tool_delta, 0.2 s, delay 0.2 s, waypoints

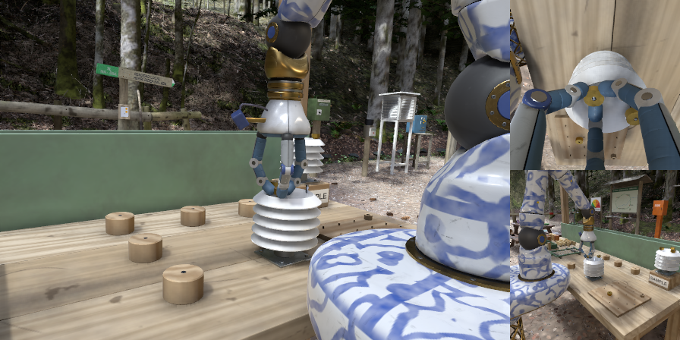R 49 129 623, 0 100 0, -11 0 99, 16, tips 0 -17 146, 15 5 145, -13 9 146. Camera 266, 1 16 99, 100 -4 0

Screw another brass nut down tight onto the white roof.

R502502500500500501486t500520489i474498486m522481483
